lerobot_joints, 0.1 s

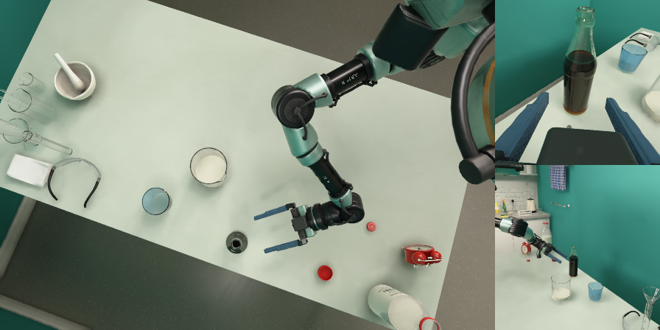R joints 6 84 -121 108 18 -99 126, 522 223 111, 90 -13 -42, -14 -99 0, 80. Torso joints 637. Camera 550 170 1043, -7 -15 -99, -90 43 0
{"j1.pos": 5.8, "j2.pos": 84.1, "j3.pos": -121.5, "j4.pos": 108.1, "j5.pos": 17.5, "j6.pos": -99.3, "j7.pos": 126.4, "grip.pos": 100, "t1.pos": 636.8}

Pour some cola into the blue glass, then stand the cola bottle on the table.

{"j1.pos": 6.3, "j2.pos": 84.3, "j3.pos": -122.8, "j4.pos": 102.4, "j5.pos": 17.0, "j6.pos": -92.9, "j7.pos": 125.6, "grip.pos": 100, "t1.pos": 636.0}
